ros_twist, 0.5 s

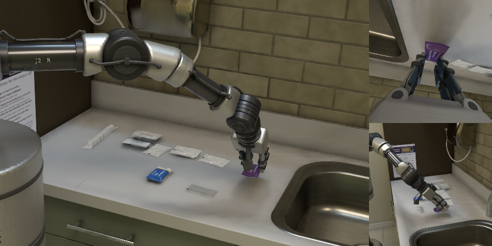R 57 -758 69, 47 -46 -75, 70 71 0, 29. Camera -1269 42 768, 85 -37 -36, -38 -92 5

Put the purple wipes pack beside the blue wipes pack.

twist: {linear: {x: 0.002, y: 0.010, z: 0.003}, angular: {x: 0.00, y: 0.00, z: 0.00}}
gripper: {position: 0.029}
